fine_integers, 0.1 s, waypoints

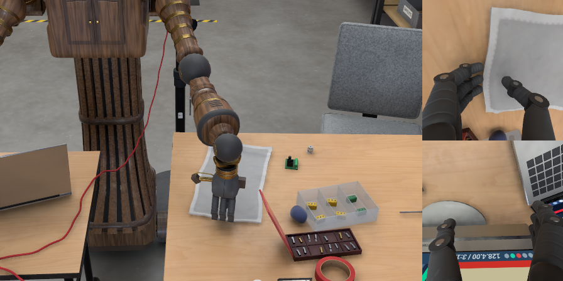R 661 -452 115, 0 0 -100, 0 100 0, 126, tips 0 -75 145, 23 74 147, 0 74 147, -23 74 147. L 692 396 29, -9 1 -100, -97 23 9, 31, tips 0 25 145, 23 -24 146, 0 -24 146, -23 -25 147. Camera 1901 248 1085, -83 7 -56, 7 100 3
66080,-45204,11463,2,-31415,2,12610,0,-7529,14510,2303,7361,14675,0,7361,14675,-2303,7361,14675,69228,39598,2932,19138,-24141,-984,3083,0,2487,14479,2303,-2404,14649,0,-2365,14646,-2303,-2462,14669

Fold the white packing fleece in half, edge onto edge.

66063,-45198,11562,1,-31412,4,12610,0,-7528,14510,2303,7360,14675,0,7360,14675,-2303,7360,14675,69432,39583,1532,19166,-24168,-965,3012,0,2465,14448,2303,-2366,14654,0,-2328,14652,-2303,-2412,14636
